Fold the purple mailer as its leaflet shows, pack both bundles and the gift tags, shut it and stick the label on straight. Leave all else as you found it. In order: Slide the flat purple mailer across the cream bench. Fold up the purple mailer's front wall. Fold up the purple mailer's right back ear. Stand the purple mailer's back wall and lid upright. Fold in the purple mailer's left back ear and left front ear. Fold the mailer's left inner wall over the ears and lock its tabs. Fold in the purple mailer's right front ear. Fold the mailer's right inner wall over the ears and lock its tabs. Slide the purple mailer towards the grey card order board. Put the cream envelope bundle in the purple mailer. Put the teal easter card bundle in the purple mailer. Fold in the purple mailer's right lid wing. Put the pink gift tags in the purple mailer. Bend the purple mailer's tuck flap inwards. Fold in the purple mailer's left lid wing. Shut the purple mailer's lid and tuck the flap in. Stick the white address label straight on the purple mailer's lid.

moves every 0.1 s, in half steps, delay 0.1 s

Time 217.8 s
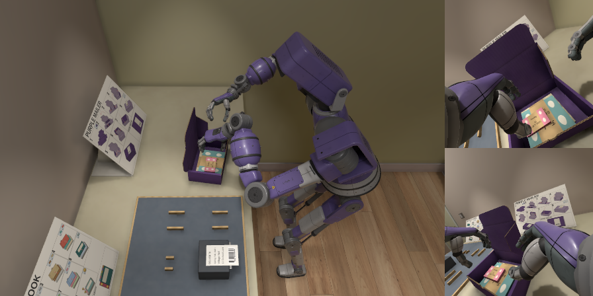C547 R505761535494562422402482493045t515517624i521577625m504577625r487577622e594709601 L496754493492600504598509485065t515494624i521413625m504413625r488413622e535742419

R510518461534484505500 L502394502504500504500e453396488
R499516464524488504500e470494495 L500424502e470422493
R496510476516494501500e470482495 L498456502502500502500e484452495
R495506487510496501500e474476498 L496478500e492472495
R497506490508496501500e474474496 L496478500e492476495
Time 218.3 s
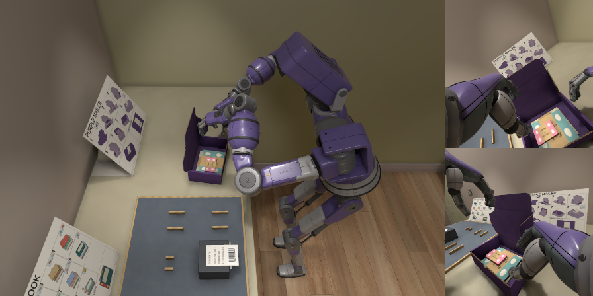C547 R506765528499575434403482481045t515517624i521577625m504577625r487577622e588707600 L496737493489599506598512485065t515494624i521413625m504413625r488413622e528724417

R497508486508496501500e472472495 L496478502502500502500e494476497
R497508490510496501500e470470493 L496480502
R497506490510496501500e469468491 L496478502
R497506490508496501500e471468491 L498478502
R497508490508498501500e473472489 L498478502500500502500e496478500
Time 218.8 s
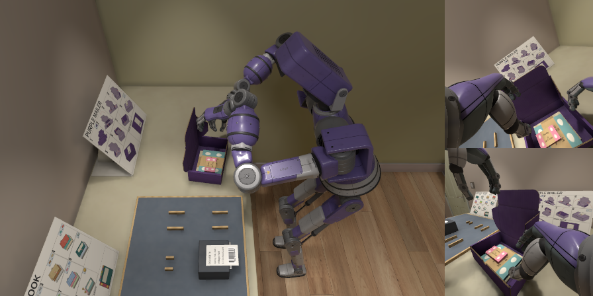C547 R505767525500580441404483476045t515517624i521577625m504577625r487577622e581699598 L495731493488599507598513485065t515494624i521413625m504413625r488413622e527719418

R492512483512494503500 L473474506502500504500e495462493
R492512483512492503500 L437468510504500504500e494460501
L435474510504500504500e495476508
L465486507e497490506
L492496503
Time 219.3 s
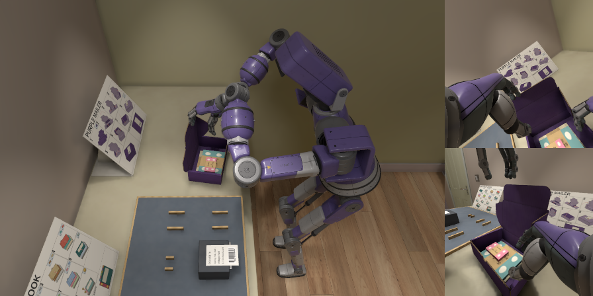C547 R503769522501584446406483472045t515517624i521577625m504577625r487577622e575695596 L485725495485599509598516485065t515494624i521413625m504413625r488413622e525712418

hold
hold
hold
hold
R504500500
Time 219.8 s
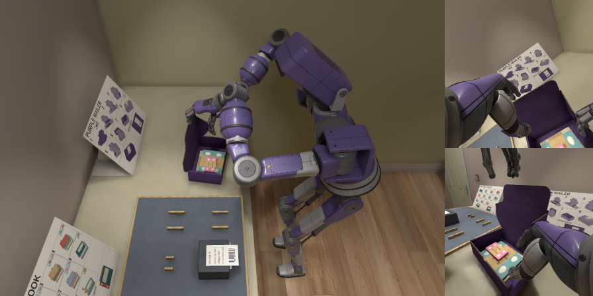C547 R504769522501584446406483472045t515517624i521577625m504577625r487577622e575695596 L484725495485598509598517485065t515494624i521413625m504413625r488413622e525712418

hold
hold
hold
R498498500
R500498498498500500500
R500496496498500502500
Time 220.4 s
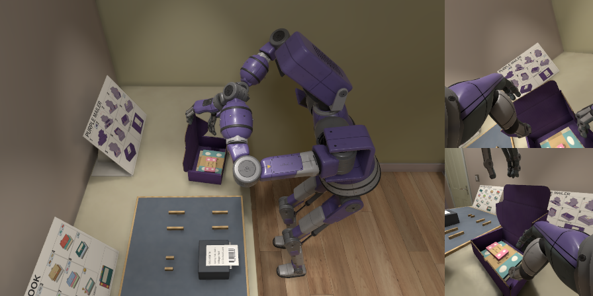C547 R504768522501584446406483472045t515517624i521577625m504577625r487577622e575695596 L484725495485598509598517485065t515494624i521413625m504413625r488413622e525712418

R500496496498500502500
R500494496496500504500
R501494494496500504500
R499492494495502506500
R497490494495504506500
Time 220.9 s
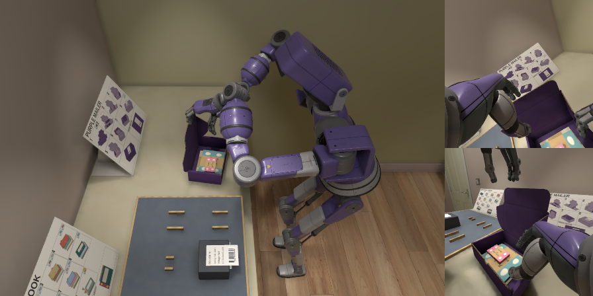C547 R504767521499582443406480472045t515517624i521577625m504577625r487577622e577697597 L484725495485598509598517485065t515494624i521413625m504413625r488413622e525712418

R498492496495504506500
R498494496495504506500
R500496500497504506500e512514505
R500496502500506504500e516514505
R502498504502506504500e516514505
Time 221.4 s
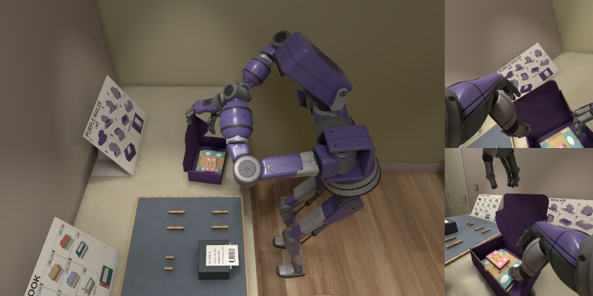C547 R503765520492580441406474477045t515517624i521577625m504577625r487577622e579699598 L484725495485598509598517485065t515494624i521413625m504413625r488413622e525712418

R506502505504506502500e516512505
R508506505504504498500e516514505
R510506505504502498500e516512505
R514508505504500496500e514510503
R516508503504500496500e514508503
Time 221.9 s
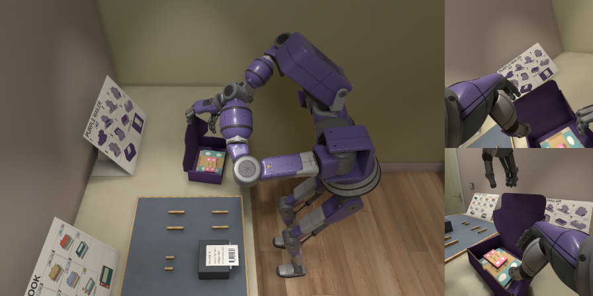C547 R505766521490582444406474480045t515517624i521577625m504577625r487577622e583702599 L484725495485598509598517485065t515494624i521413625m504413625r488413622e525712418

R518508502505498494500e512506503
R520508500503496494500e512506503
R520508498503494494500e512508503
R520506498503494494500e512506503
R520504498500494496500e512502503
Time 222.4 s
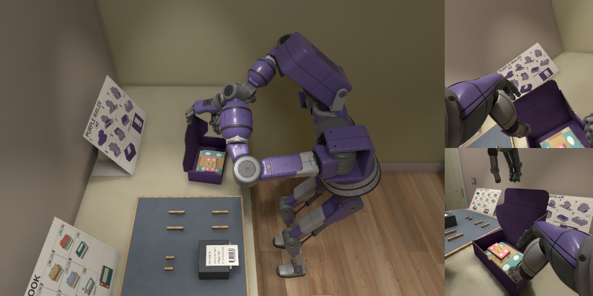C547 R511768522497584446405480476045t515517624i521577625m504577625r487577622e586704600 L484725495485598509598517485065t515494624i521413625m504413625r488413622e525712418

R516502495500494496500e506502501
R513502495
R512502497500496498500
R508500499
R504500498500498498500
